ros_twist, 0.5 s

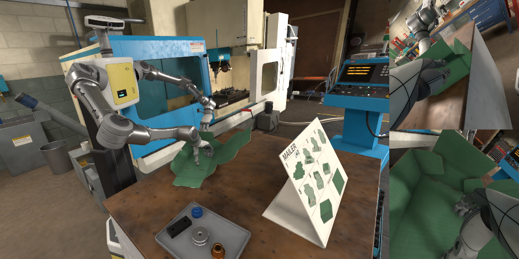R 568 -26 867, 1 0 -100, 31 95 1, 86, tips 10 0 134, 25 104 135, 6 101 134, -11 105 131. L 514 221 904, 0 -17 -99, -4 98 -17, 38, tips 30 -104 101, 28 -150 110, 5 -166 109, -19 -157 105. Base. Camera 867 -887 1404, -33 87 -36, 94 32 -9

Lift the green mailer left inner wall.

right_twist: {linear: {x: 0.000, y: 0.001, z: 0.000}, angular: {x: 0.00, y: 0.00, z: 0.00}}
right_gripper: {position: 0.088}
right_thumb: {thumb_x: 0.000, thumb_y: 0.000, thumb_z: 0.000}
right_index: {index_x: 0.000, index_y: 0.000, index_z: 0.000}
right_middle: {middle_x: 0.000, middle_y: 0.000, middle_z: 0.000}
right_ring: {ring_x: 0.000, ring_y: 0.000, ring_z: 0.000}
left_twist: {linear: {x: 0.002, y: 0.127, z: 0.060}, angular: {x: 0.01, y: -0.18, z: 0.00}}
left_gripper: {position: 0.037}
left_thumb: {thumb_x: 0.000, thumb_y: 0.000, thumb_z: 0.000}
left_index: {index_x: -0.001, index_y: 0.007, index_z: 0.007}
left_middle: {middle_x: -0.001, middle_y: 0.004, middle_z: 0.004}
left_ring: {ring_x: 0.000, ring_y: 0.000, ring_z: 0.000}
cmd_vel: {linear: {x: 0.000, y: 0.000}, angular: {z: 0.000}}
